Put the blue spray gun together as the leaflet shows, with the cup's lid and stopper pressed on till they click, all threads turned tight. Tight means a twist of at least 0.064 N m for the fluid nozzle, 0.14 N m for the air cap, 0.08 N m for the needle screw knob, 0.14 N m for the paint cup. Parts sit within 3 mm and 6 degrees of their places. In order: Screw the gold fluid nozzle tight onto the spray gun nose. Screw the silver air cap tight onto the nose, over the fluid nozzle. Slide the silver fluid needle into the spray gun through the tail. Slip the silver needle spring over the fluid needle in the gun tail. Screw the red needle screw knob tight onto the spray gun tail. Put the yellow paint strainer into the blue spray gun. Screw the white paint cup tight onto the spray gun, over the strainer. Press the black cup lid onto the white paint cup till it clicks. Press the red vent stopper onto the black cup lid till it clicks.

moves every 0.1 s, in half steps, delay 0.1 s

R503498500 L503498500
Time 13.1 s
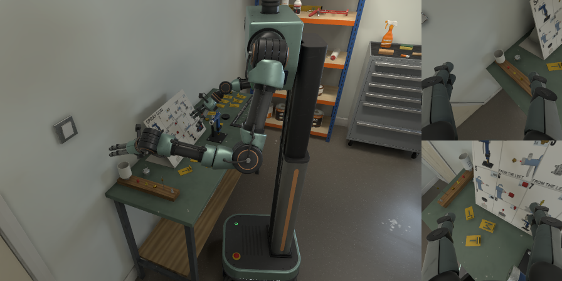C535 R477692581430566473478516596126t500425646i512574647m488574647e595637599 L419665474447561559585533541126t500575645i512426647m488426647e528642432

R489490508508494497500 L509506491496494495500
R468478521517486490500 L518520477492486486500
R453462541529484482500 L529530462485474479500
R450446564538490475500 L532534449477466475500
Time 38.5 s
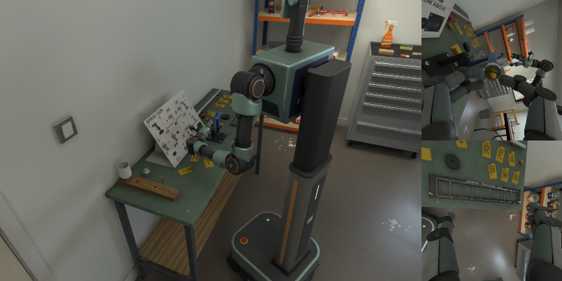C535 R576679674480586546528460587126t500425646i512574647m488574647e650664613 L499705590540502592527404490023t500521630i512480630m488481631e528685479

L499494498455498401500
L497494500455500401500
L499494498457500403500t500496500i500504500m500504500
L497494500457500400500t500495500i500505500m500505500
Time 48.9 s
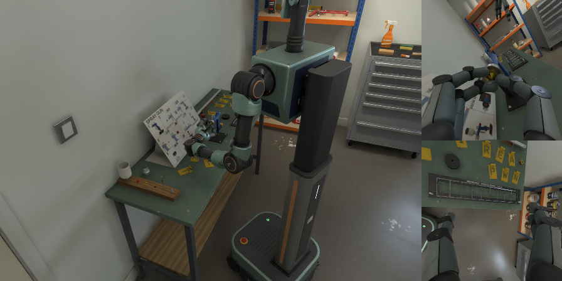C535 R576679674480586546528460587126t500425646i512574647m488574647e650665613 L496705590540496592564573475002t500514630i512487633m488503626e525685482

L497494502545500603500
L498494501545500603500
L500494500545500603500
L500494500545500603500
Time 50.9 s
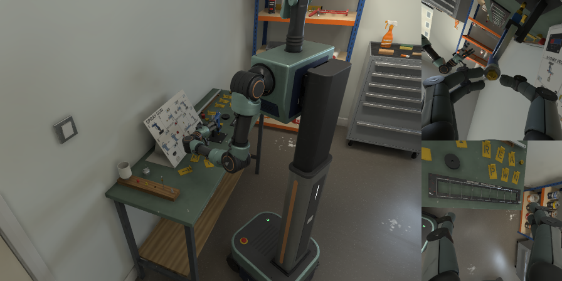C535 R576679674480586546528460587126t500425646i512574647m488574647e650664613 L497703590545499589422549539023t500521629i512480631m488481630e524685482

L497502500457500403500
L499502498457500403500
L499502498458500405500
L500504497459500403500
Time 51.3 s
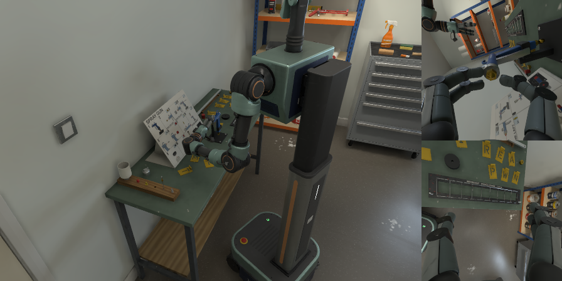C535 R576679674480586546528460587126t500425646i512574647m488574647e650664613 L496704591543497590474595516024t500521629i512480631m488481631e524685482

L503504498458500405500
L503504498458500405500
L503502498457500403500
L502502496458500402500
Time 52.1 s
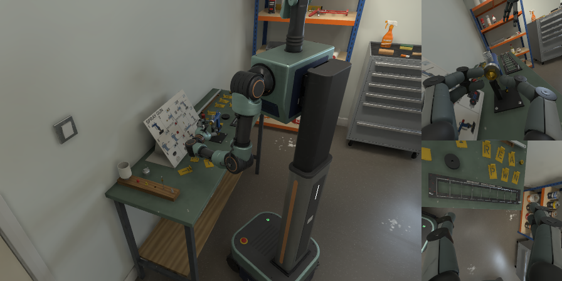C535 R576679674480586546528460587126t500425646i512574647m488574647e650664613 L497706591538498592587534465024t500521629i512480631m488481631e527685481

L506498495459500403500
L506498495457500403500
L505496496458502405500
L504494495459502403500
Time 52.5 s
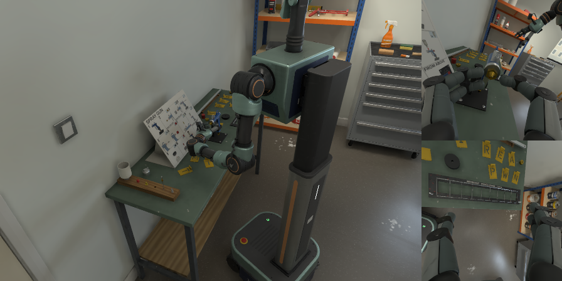C535 R576679674480586546528460587126t500425646i512574647m488574647e650664613 L498706590537500593585460466024t500521629i512480631m488481631e528685480

L502494496457500403500t500496500i500505500m500504500
L502496496457500403500t500495500m500505500
L503494498461500409500i500505500m500505500
L503496498476500443500t500497500i500505500m500505500
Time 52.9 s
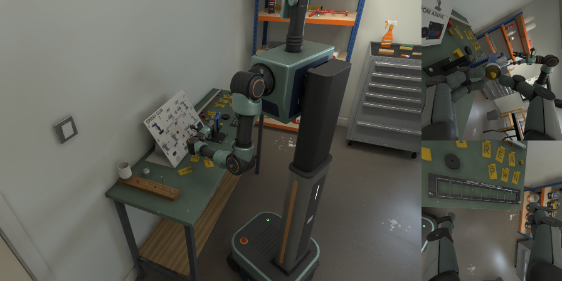C535 R576679674480586546528460587126t500425646i512574647m488574647e650664613 L499705590539503592537408487018t500518629i512483631m488483631e528685479

L502496499t500497500i500505500m500505500
L500498497498500497500t500497500i500505500m500505500
L499498498499500498500t500502500i500501500m500505500
L499498498500500500500i500500499m500505500
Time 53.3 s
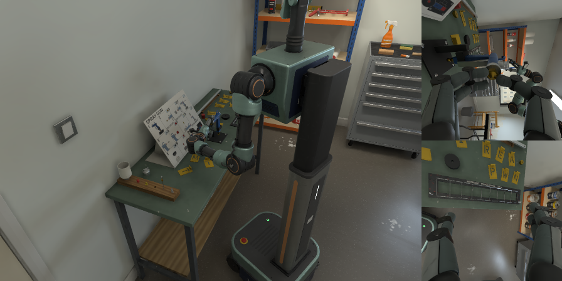C535 R576679674480586546528460587126t500425646i512574647m488574647e650664613 L499705590539503592513401498010t500515630i512487631m488489631e528685479

Lm500505500
L502498499501500502500t500497499i500503498m500501499
Lt500492496i500507497m500503497
Lt500488494i500510495m500506495
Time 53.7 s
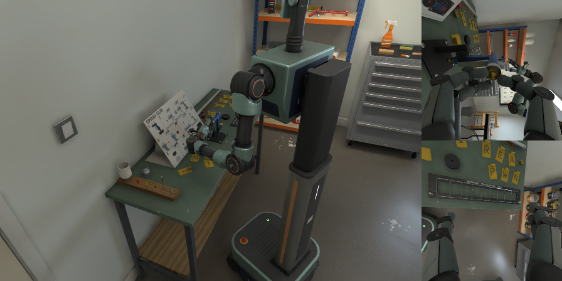C535 R576679674480586546528460587126t500425646i512574647m488574647e650664613 L499705590539503592513401498009t500517630i512487631m488494631e528685479

Li500510495
L500500497503500508500t500489494i500512495m500505498
L500502497517500537500t500488493i500513494m500503499
L499504498531500569500
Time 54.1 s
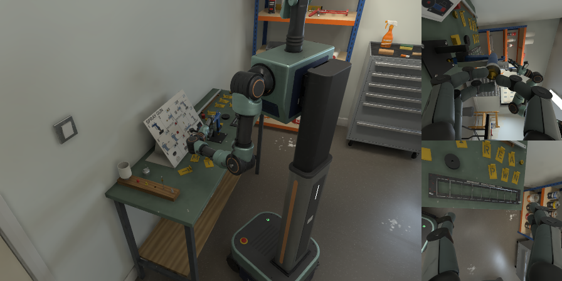C535 R576679674480586546528460587126t500425646i512574647m488574647e650664613 L499705590539503592515401497004t500514630i512487631m488499626e528685479

L499504498540500589500t500487492i500515493m500502500
L497504500542500595500t500486491i500515492m500503499
L497504500541500594500i500516492
L496502501542500595500
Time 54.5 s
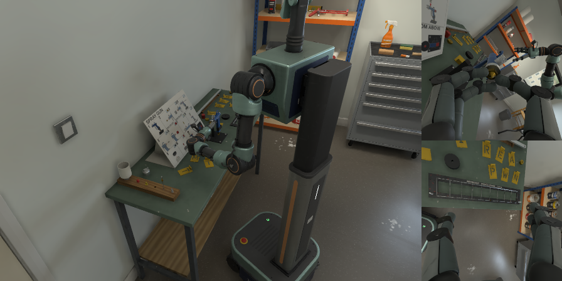C535 R576679674480586546528460587126t500425646i512574647m488574647e650665613 L498705590538501592565428474002t500514630i512487632m488502626e528685479

L496502501543500597500
L496500501543498597500
L496500501543498597500
L496498501542500595500
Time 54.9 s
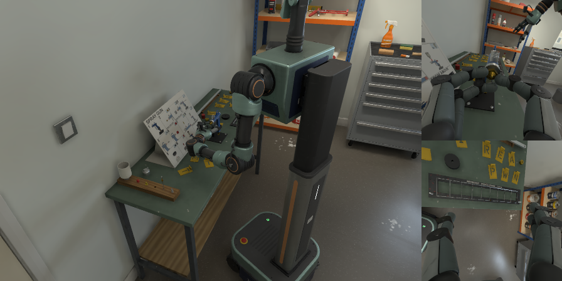C535 R576679674480586546528460587126t500425646i512574647m488574647e650665613 L497706590538499593593495462002t500513630i512487632m488502626e528685480

L496496501542500595500
L496496501541500597500
L497494500542500595500
L497494500542500595500
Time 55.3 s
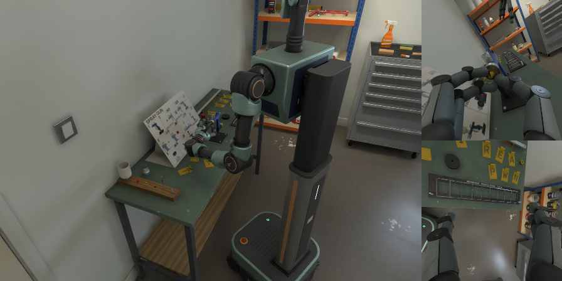C535 R576679674480586546528460587126t500425646i512574647m488574647e650665613 L496705591539496592571565472002t500513630i512486632m488502626e526685481

L499492498541500594500t500486491i500518490m500502499
L500492500542500595500
L502492499543500597500
L502492499540498589500
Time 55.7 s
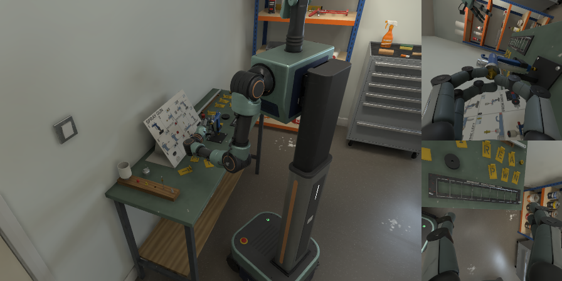C535 R576679674480586546528460587126t500425646i512574647m488574647e650664613 L496705591542496591513599498001t500513630i512486632m488502626e524685482

L503494498526498560500
L502494499512500526500t500490494i500515493
Lt500496498i500506498m500501500
L501496502500500500500t500501500i500500499m500499500
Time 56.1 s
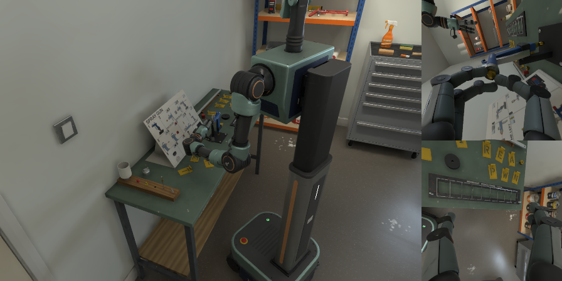C535 R576679674480586546528460587126t500425646i512574647m488574647e650664613 L496704590543497590470594518002t500513631i512486633m488503626e524685482

Lt500502500i500498500m500497500
L501496502501500502500t500503500i500496500m500496500
Lt500504499i500495499m500495500
Lt500509500i500492498m500483502
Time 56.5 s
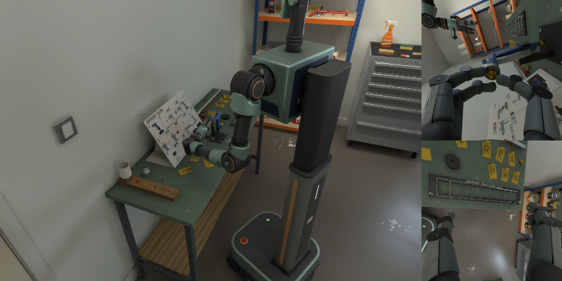C535 R576679674480586546528460587126t500425646i512574647m488574647e650664613 L496704591543497590469593518007t500516631i512483633m488500626e524685482

Lt500508499m500483504
Lt500506501i500499499m500486504
Lt500499499m500492502
L498498494m500496501
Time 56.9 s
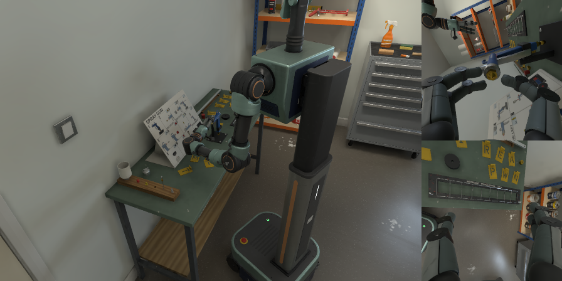C535 R576679674480586546528460587126t500425646i512574647m488574647e650664613 L496704591543497590469593518026t500524630i512478631m488483630e524685483

L492498479i500502500
L483498460
L480498448
L479498451t500499500
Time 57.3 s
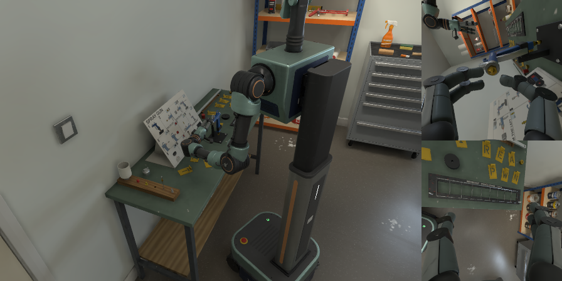C535 R576679674480586546528460587126t500425646i512574647m488574647e650664613 L494704586543497590469593518024t500521629i512480631m488481630e522684479

hold
L500498497
L504498505
hold
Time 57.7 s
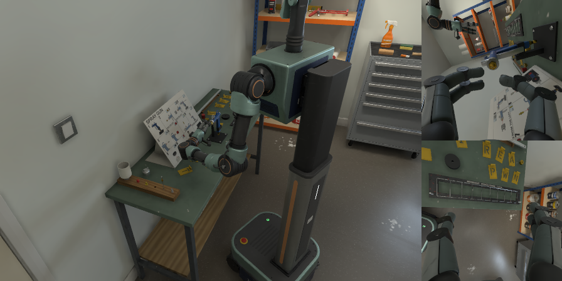C535 R576679674480586546528460587126t500425646i512574647m488574647e650664613 L492704582543497590469593518023t500521629i512480631m488481630e520683474

hold
hold
hold
hold
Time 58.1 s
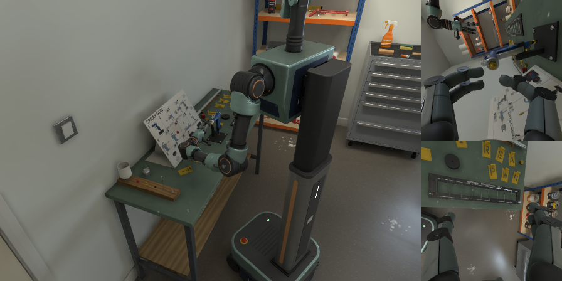C535 R576679674480586546528460587126t500425646i512574647m488574647e650664613 L492703582543497590469593518023t500521629i512480631m488481630e520683474

Lt500502503i500498502m500498503
Lt500513512i500487511m500486512
Lt500532518i500467517m500467518
Lt500545514i500458514m500458514
Lt500537505i500463505m500463505
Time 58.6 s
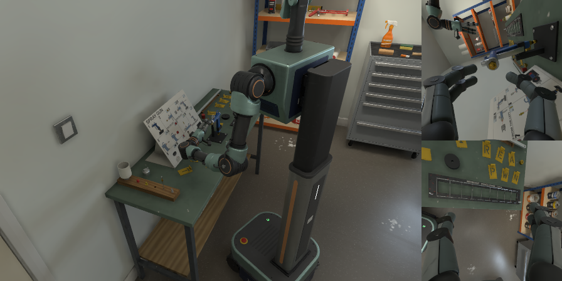C535 R576679674480586546528460587126t500425646i512574647m488574647e650664613 L492704582543497590469593518065t500541645i512460646m488459646e520683474

Lt500525499
Lt500512498i500486498m500487498
hold
Lt500502499i500496499
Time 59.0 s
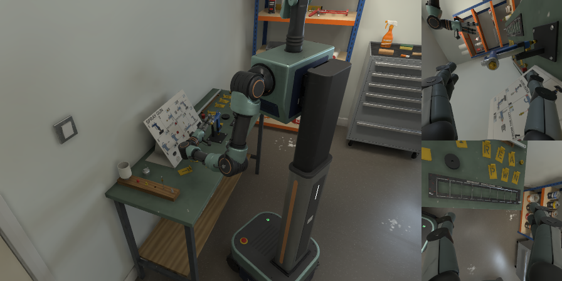C535 R576679674480586546528460587126t500425646i512574647m488574647e650664613 L492704582543497590469593518126t500574646i512428647m488429647e520683474

L498502497493500498500t500492500i500510500m500509500
L490512493478504494500t500488500i500512500m500512500
L477520482463504493500t500489499i500511499m500511499
L465524469449500495500t500491499i500510499m500510499
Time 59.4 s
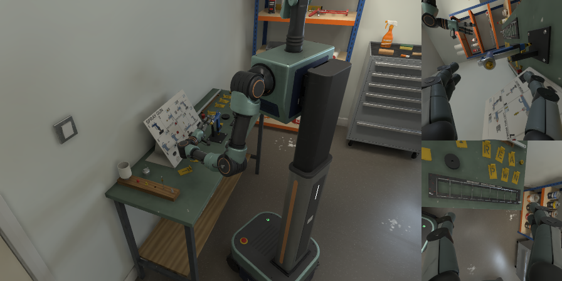C535 R576679674480586546528460587126t500425646i512574647m488574647e650664613 L490706581545505589472596509112t500565646i512436647m488437647e519683474

L453518455442492498500t500494500i500511500m500511500
L441510446437484501500t500494500i500513500m500512500
L432496441436476507500t500494500i500513500m500512500
L430480437440468509500t500493499i500512500m500512500
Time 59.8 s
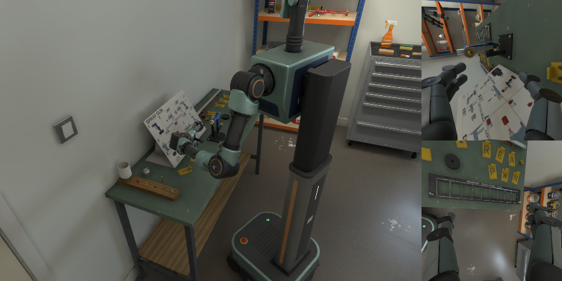C535 R576679674480586546528460587126t500425646i512574647m488574647e650664613 L480710572538542583473590467091t500557646i512450647m488449647e511679465

L429460433445460510500t500493499i500512500m500512500
L435444434451454508500t500492500i500505500m500510500
L447438437459450505500t500491500i500505500m500505500
L455436439463446500500t500490500i500504500m500504500
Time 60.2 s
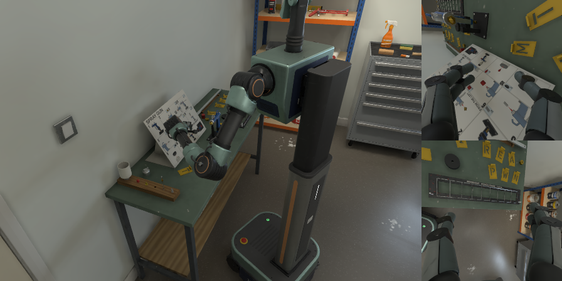C535 R576679674480586546528460587126t500425646i512574647m488574647e650664613 L464702558512573568483569429070t500548645i512461646m488462647e498667451

L459446436465444493500t500491500
L456464436467442485500t500499500i500503500m500504500
L449482436468442479500t500493499i500509499m500508499
L440494438471442477500t500498500i500501500m500501500
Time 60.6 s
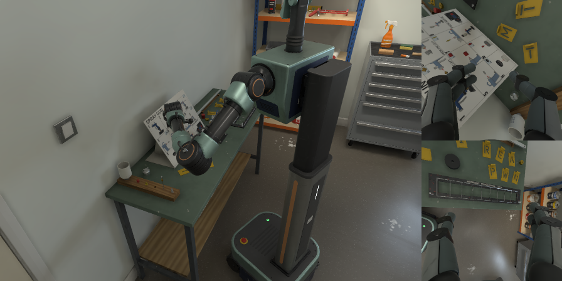C535 R576679674480586546528460587126t500425646i512574647m488574647e650664613 L454693545494588548519548414058t500540645i512465646m488466647e484650442

L431504436474442474500t500489499i500507499m500506499
L428510441478442474500t500499500i500497500m500496500
L424514446480442473500
L425520455483440473500t500503501
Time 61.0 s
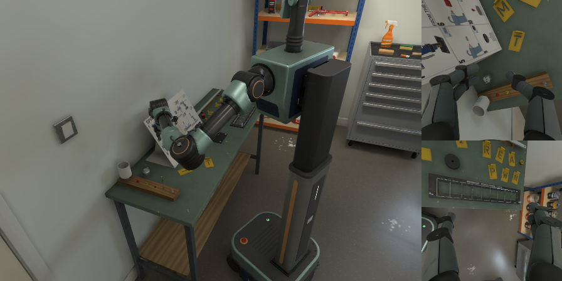C535 R576679674480586546528460587126t500425646i512574647m488574647e650664613 L439694532495596528561525425048t500534645i512469646m488469646e479645444

L429528467486438473500
L434536481488438477500
L439544495487438479500
L444552508484438485500
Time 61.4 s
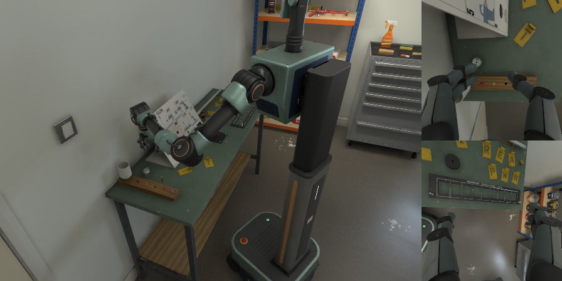C535 R576679674480586546528460587126t500425646i512574647m488574647e650664613 L424701526504598518591504458054t500536646i512466646m488465646e477654457

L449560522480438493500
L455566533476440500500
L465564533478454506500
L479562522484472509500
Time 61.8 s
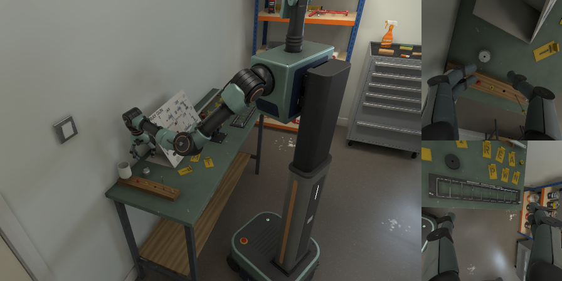C535 R575679674480586546528460587126t500425646i512574647m488574647e650664613 L414714530505600506600495500054t500536646i512466646m488465646e476661479

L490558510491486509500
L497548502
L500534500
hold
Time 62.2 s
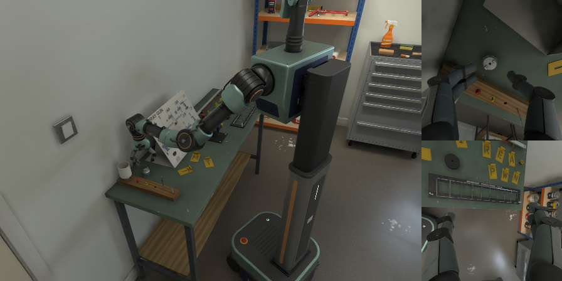C535 R576679674480586546528460587126t500425646i512574647m488574647e650664613 L411726533501600500600499510054t500536646i512466646m488465646e478663490

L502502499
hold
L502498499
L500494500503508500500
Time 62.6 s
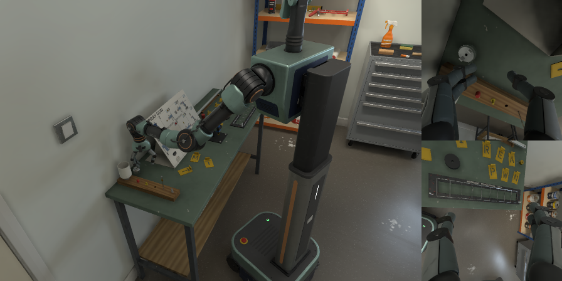C535 R576679674480586546528460587126t500425646i512574647m488574647e650664613 L411727533500600500600500509054t500536646i512466646m488465646e478664490

L497488502508522497500
L494480502516538495500
L495472504528548494500
L499470498534556495500
